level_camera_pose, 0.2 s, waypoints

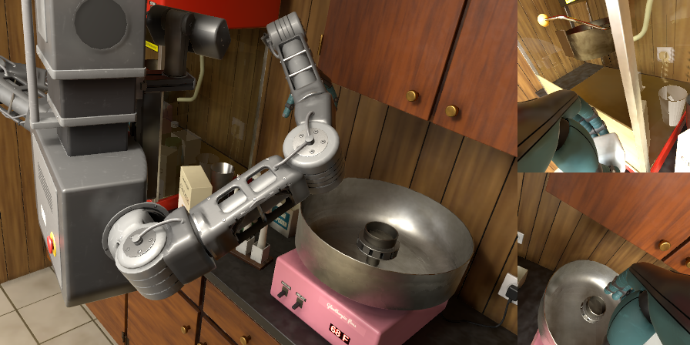R 176 421 1179, 0 100 0, 87 0 50, 96, tips 15 -12 123, 21 106 124, 4 106 125, -13 107 122. L -308 722 1547, 29 95 11, 25 4 -97, 33, tips 15 -20 124, 21 -68 125, 4 -68 126, -12 -64 121. Base. Camera 997, 6 46 89, 99 -13 0
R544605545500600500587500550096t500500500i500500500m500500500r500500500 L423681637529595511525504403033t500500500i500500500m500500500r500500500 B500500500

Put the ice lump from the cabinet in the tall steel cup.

L423680637529595512525505403019t501477494i499513497m500508498r500501500 B515435524
